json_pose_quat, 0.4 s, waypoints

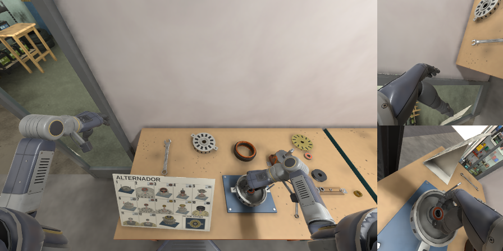R 340 -297 58, 0 0 -100, -3 100 0, 33, tips 15 21 124, 23 70 125, 5 68 125, -10 43 56, -22 42 51. L 493 389 310, 20 36 -91, -87 50 0, 96, tips 15 12 123, 21 -106 124, 4 -106 125, -13 -107 122, -28 -104 102. Base. Head 0 50. Camera 109 1 812, 64 0 -77, 0 -100 0
{"right": {"position": [0.340, -0.297, 0.058], "rotation": [0.001, 0.015, -1.000, 0.000], "gripper": 0.033, "thumb": [0.015, 0.021, 0.124], "index": [0.023, 0.070, 0.125], "middle": [0.005, 0.068, 0.125], "ring": [-0.010, 0.043, 0.056], "little": [-0.022, 0.042, 0.051]}, "left": {"position": [0.493, 0.389, 0.310], "rotation": [0.180, -0.490, 0.846, 0.106], "gripper": 0.096, "thumb": [0.015, 0.012, 0.123], "index": [0.021, -0.106, 0.124], "middle": [0.004, -0.106, 0.125], "ring": [-0.013, -0.107, 0.122], "little": [-0.028, -0.104, 0.102]}, "base": [0.000, 0.000, 0.000], "head": [0.001, 0.872]}

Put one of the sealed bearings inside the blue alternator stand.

{"right": {"position": [0.341, -0.300, 0.052], "rotation": [0.003, 0.014, -1.000, 0.001], "gripper": 0.018, "thumb": [0.019, 0.058, 0.111], "index": [0.021, 0.050, 0.119], "middle": [0.005, 0.052, 0.118], "little": [-0.021, 0.041, 0.052]}, "left": {"position": [0.494, 0.389, 0.310], "rotation": [0.180, -0.486, 0.849, 0.103]}}
